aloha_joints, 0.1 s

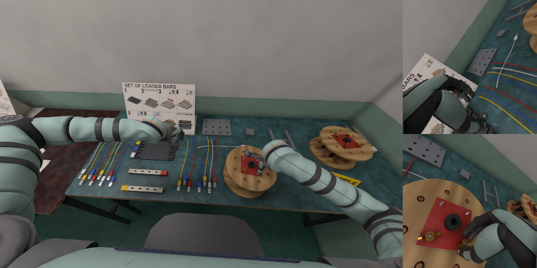R joints 23 49 -38 131 83 -138 145, 341 -226 132, -20 15 -97, 78 -57 -25, 18, tips 12 24 104, 20 54 105, 5 54 106. L joints 65 59 -79 121 58 -71 89, 440 130 172, 0 0 -100, -94 34 0, 40, tips 13 -13 105, 20 -65 105, 6 -66 105. Torso joints 381. Base. Head 3 49. Camera 81 4 659, 65 3 -76, 5 -100 0
[1.137, 1.029, -1.373, 2.105, 1.018, -1.232, 1.554, 0.50, 0.013, -0.013, 0.105, 0.020, -0.065, 0.105, 0.006, -0.066, 0.105, 0.395, 0.853, -0.668, 2.285, 1.445, -2.404, 2.530, 0.22, 0.012, 0.024, 0.104, 0.020, 0.054, 0.105, 0.005, 0.054, 0.106, 0.381, 0.000, 0.000, 0.000, 0.052, 0.848]

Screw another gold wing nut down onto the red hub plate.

[1.138, 1.030, -1.371, 2.106, 1.021, -1.238, 1.562, 0.45, 0.013, -0.016, 0.105, 0.020, -0.062, 0.105, 0.006, -0.063, 0.105, 0.397, 0.856, -0.669, 2.288, 1.453, -2.408, 2.533, 0.21, 0.014, 0.023, 0.104, 0.020, 0.057, 0.105, 0.005, 0.054, 0.104, 0.381, 0.000, 0.000, 0.000, 0.051, 0.848]
